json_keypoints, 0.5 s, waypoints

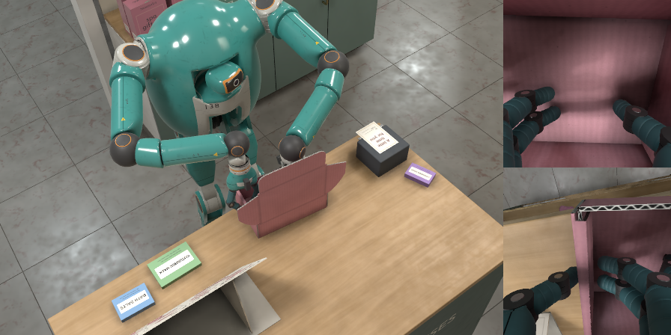R 504 -107 54, 20 -7 -98, 0 100 -7, 15, tips 0 -14 144, 12 19 144, -12 18 146. L 526 40 19, 1 -1 -100, 3 100 -1, 58, tips 0 36 145, 12 -42 146, -12 -36 146. Base. Camera 1451 -442 1459, -59 23 -77, 45 89 -8
{"right": {"points": [480.2, -98.9, 171.0, 503.9, -124.6, 54.9, 503.9, -89.7, 52.4], "thumb": [0.0, -13.5, 143.5], "index": [11.5, 18.9, 144.4], "middle": [-11.5, 18.2, 145.7]}, "left": {"points": [525.0, 41.1, 138.7, 527.2, 79.3, 18.4, 524.7, 1.0, 19.1], "thumb": [0.0, 36.3, 144.8], "index": [11.5, -42.0, 146.0], "middle": [-11.5, -36.3, 146.1]}, "base": [0.0, 0.0, 0.000]}

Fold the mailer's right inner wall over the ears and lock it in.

{"right": {"points": [502.7, -118.3, 221.9, 511.1, -138.2, 102.2, 511.2, -98.2, 102.3], "thumb": [0.0, -19.2, 144.0], "index": [11.5, 18.4, 145.3], "middle": [-11.5, 20.2, 145.8]}, "left": {"points": [524.9, 43.5, 128.8, 526.3, 85.4, 8.8, 523.7, 1.2, 8.9], "thumb": [0.0, 40.8, 145.7], "index": [11.5, -39.9, 147.1], "middle": [-11.5, -39.6, 146.9]}, "base": [-0.1, -0.1, 0.000]}
